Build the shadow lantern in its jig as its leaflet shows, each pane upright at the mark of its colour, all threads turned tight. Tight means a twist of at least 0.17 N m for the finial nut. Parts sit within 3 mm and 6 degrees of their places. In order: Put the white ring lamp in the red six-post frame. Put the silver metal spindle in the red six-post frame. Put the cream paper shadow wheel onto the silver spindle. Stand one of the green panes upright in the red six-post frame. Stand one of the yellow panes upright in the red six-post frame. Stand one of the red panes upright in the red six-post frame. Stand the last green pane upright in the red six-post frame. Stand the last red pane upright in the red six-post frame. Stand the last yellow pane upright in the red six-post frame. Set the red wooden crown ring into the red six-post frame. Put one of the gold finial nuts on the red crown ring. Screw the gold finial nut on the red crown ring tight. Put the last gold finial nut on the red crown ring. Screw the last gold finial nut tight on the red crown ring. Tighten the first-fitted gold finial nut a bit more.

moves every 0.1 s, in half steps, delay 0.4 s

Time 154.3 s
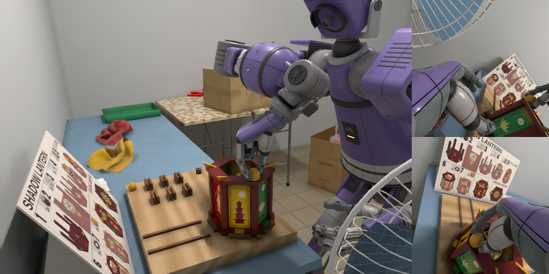C519 R520571402500600500402500518000t501537625i529558625m507545570r490543561e515515466 L555591385417507556555489583070t515496624i521411626m504411625r488410622e671584418

Rt511506498i493494497
Rt511507497i494493497
Rt510508497i495492497
Ri498492498
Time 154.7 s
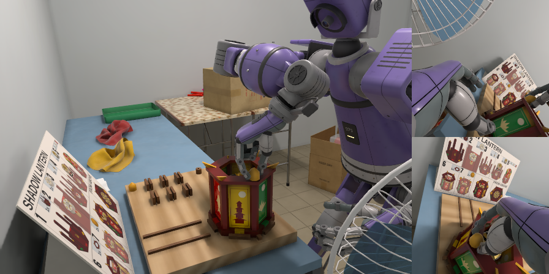C519 R520571402500600500402500518004t504534625i526560625m507545570r490543561e515515466 L555591385417507556555489583070t515496624i521411626m504411625r488410622e671584418

Rt504498500i498503500
Rt503496500i499506500
Rt502495500
Rt495497500i504503500
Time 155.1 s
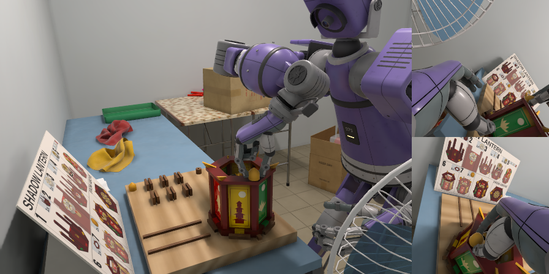C519 R520572402500600500402500518010t512529624i517563625m507545570r490543561e515515466 L555591385417507556555489583070t515496624i521411626m504411625r488410622e671584418

Rt488501500i511499500
Rt484506500i514494500
Rt487508500i512492500
Rt496509500i505492500
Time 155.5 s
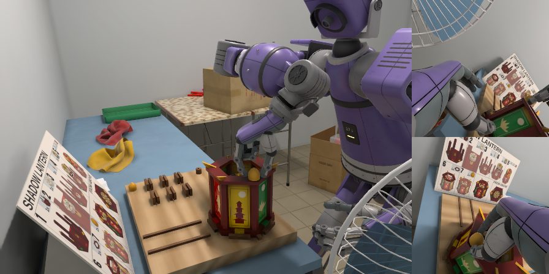C519 R520571402500600500402500518016t516526624i515568625m507545570r490543561e515515466 L555591385417507556555489583070t515496624i521411626m504411625r488410622e671584418

Rt504510500i498491499
Rt509511499i494490497
Rt509506500
Ri495494498
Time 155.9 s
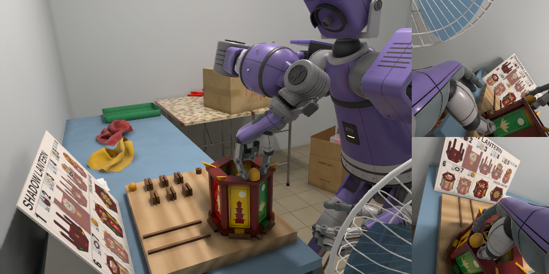C519 R520571402500600500402500518008t498530625i531562625m507545570r490543561e515515466 L555591385417507556555489583070t515496624i521411626m504411625r488410622e671584418

Rt508504499i495494498
Rt509504499i494495498
Rt510505498i493495497
Rt511506498i493494497
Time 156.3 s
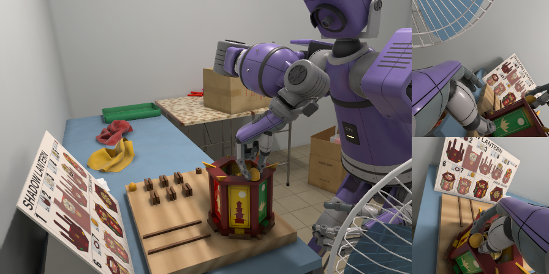C519 R520571402500600500402500518000t502536625i529558625m507545570r490543561e515515466 L555591385417507556555489583070t515496624i521411626m504411625r488410622e671584418

Rt511507497i494493497
Rt510508497i495492497
R500500500t508509497
Rt504499500i498502500
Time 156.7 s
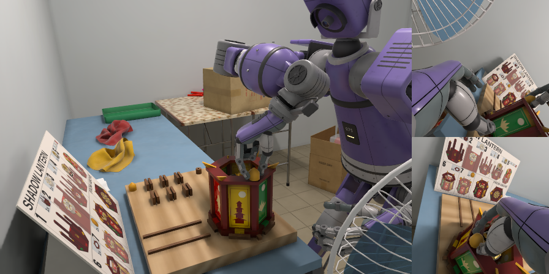C519 R520571402500600500402500518006t505532625i524561625m507545570r490543561e515515466 L555591385417507556555489583070t515496624i521411626m504411625r488410622e671584418

Rt502497500i499504500
Rt502496500i499506500
Rt498497500i502504500
Rt491499500i508501500
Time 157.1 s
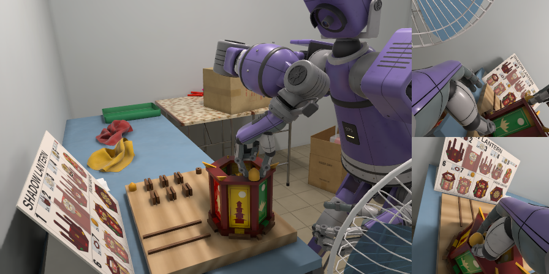C519 R520572402500600500402500518010t514529624i515563625m507545570r490543561e515515466 L555591385417507556555489583070t515496624i521411626m504411625r488410622e671584418

Rt485504500i514496500
Rt485508500i514492500
Rt492509500i508492500
Rt501510499i500491499
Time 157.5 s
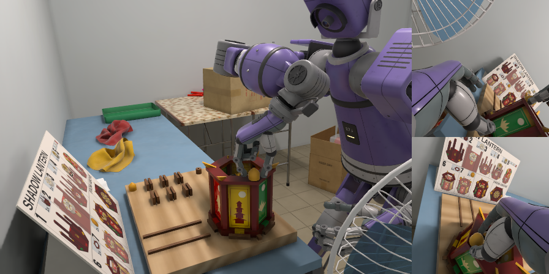C519 R520571402500600500402500518017t515525625i515569625m507545570r490543561e515515466 L555591385417507556555489583070t515496624i521411626m504411625r488410622e671584418

Rt507510499i494490498
Rt509509499i494491498
Rt508504500i495494498
Rt509504500
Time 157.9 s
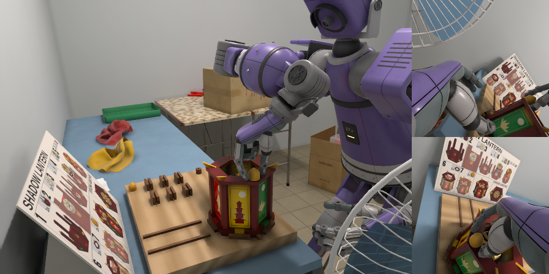C519 R520571402500600500402500518007t498531625i531562625m507545570r490543561e515515466 L555591385417507556555489583070t515496624i521411626m504411625r488410622e671584418

Rt509504499i495495497
Rt510504498i494494497
Rt511505498i493494497
Rt511506498i493494497
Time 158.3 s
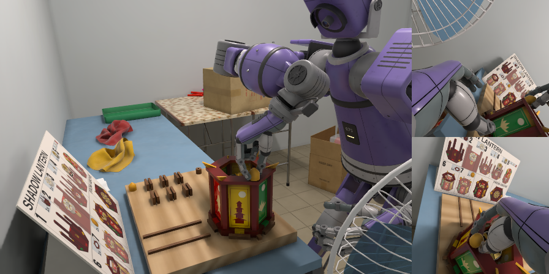C519 R520571402500600500402500518000t502536624i528558625m507545570r490543561e515515466 L555591385417507556555489583070t515496624i521411626m504411625r488410622e671584418

Rt511507498i494493498
Rt510509498
hold
Rt504498500i499503500
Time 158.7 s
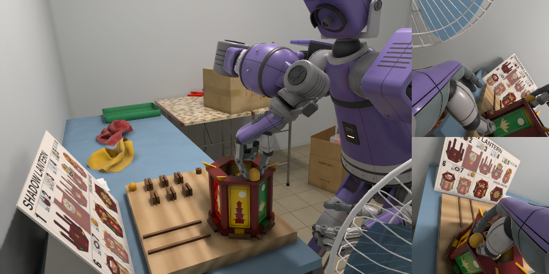C519 R520572402500600500402500518007t507531624i521562625m507545570r490543561e515515466 L555591385417507556555489583070t515496624i521411626m504411625r488410622e671584418

Rt503495500i499506500
Rt501495500
Rt494498500i505502500
Rt487502500i512497500
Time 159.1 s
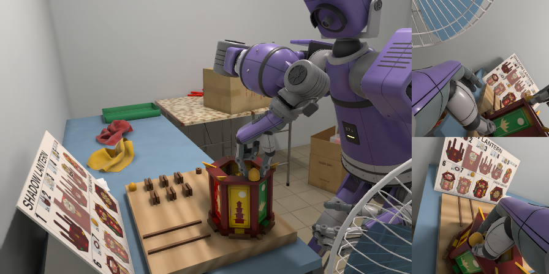C519 R520571403500600500402500518010t513530625i516564625m507545570r490543561e515515466 L555591385417507556555489583070t515496624i521411626m504411625r488410622e671584418

Rt485507500i515493500
Rt489509499i511492499
Rt497509499i503492499
Rt504510499i496491498
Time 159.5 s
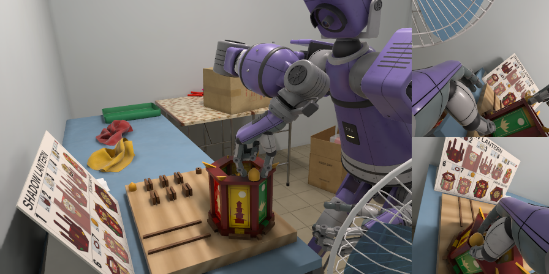C519 R520571402500600500402500518017t514525625i516569625m507545570r490543561e515515466 L555591385417507556555489583070t515496624i521411626m504411625r488410622e671584418

Rt508510500i493490498
Rt509505500i495493498
Ri496494498
Rt509504499i495494497
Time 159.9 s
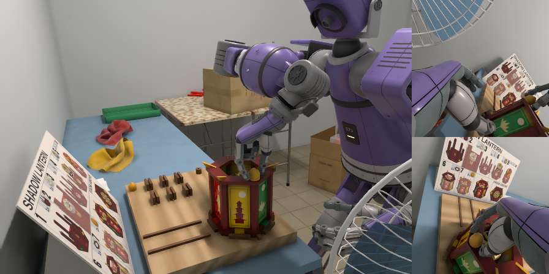C519 R520571402500600500402500518003t499535624i531559625m507545570r490543561e515515466 L555591385417507556555489583070t515496624i521411626m504411625r488410622e671584418

Rt509504499i494495497
Rt511504498i494494497
Rt511506498i494494497
Rt511507498i494493498
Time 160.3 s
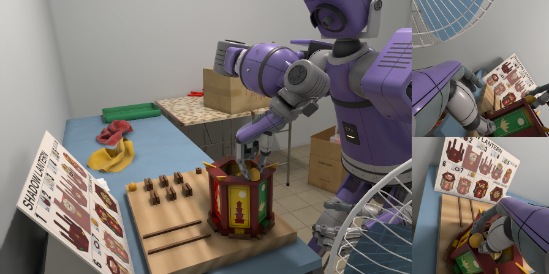C519 R520571402500600500402500518001t502536625i528559625m507545570r490543561e515515466 L555591385417507556555489583070t515496624i521411626m504411625r488410622e671584418

Rt510508498i495492498
Rt509509498i497492498
Rt505499500i498502500
Rt504496500i499505500
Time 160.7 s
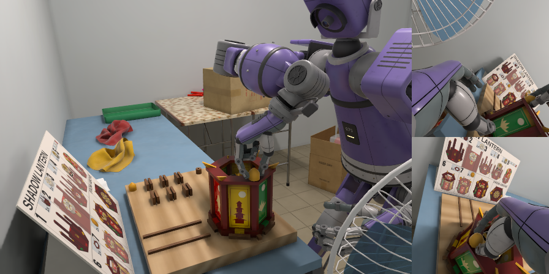C519 R520572402500600500402500518007t507531624i522562625m507545570r490543561e515515466 L555591385417507556555489583070t515496624i521411626m504411625r488410622e671584418

Rt502495500i499505500
Rt497497500i503504500
Rt489500500i509500500
Rt484505500i514495500
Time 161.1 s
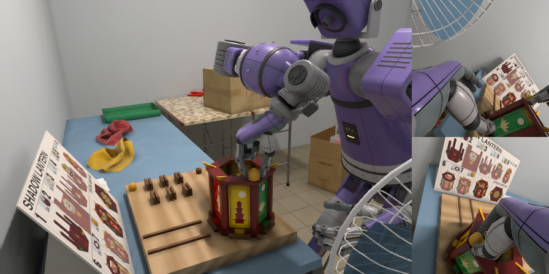C519 R520571403500600500402500518012t514528625i515565625m507545570r490543561e515515466 L555591385417507556555489583070t515496624i521411626m504411625r488410622e671584418

Rt486508500i513492500
Rt494509499i507492499
Rt503510499i499491498
Rt508511499i494490498
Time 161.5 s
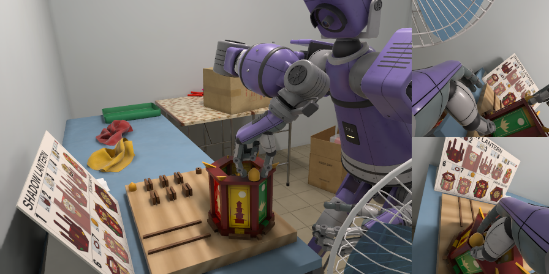C519 R520571402500600500402500518016t508525625i522568625m507545570r490543561e515515466 L555591385417507556555489583070t515496624i521411626m504411625r488410622e671584418

Rt509506500
Rt508504500i495494498
hold
Rt509504499i495494497
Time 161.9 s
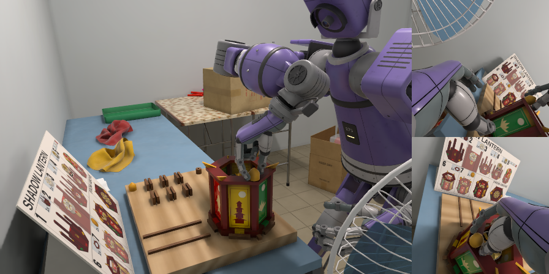C519 R520571402500600500402500518000t501536624i530558624m507545570r490543561e515515466 L555591385417507556555489583070t515496624i521411626m504411625r488410622e671584418

Rt510505498i494495497
Rt511505498i493494497
Rt511506497i493494497
Rt510508498i494493498
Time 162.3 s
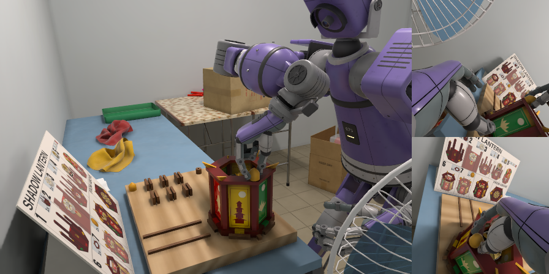C519 R520571402500600500402500518002t503535625i527559625m507545570r490543561e515515466 L555591385417507556555489583070t515496624i521411626m504411625r488410622e671584418

Rt509509498
Rt505499500i497502500
Rt504497500i499504500
Rt503495500i499505500
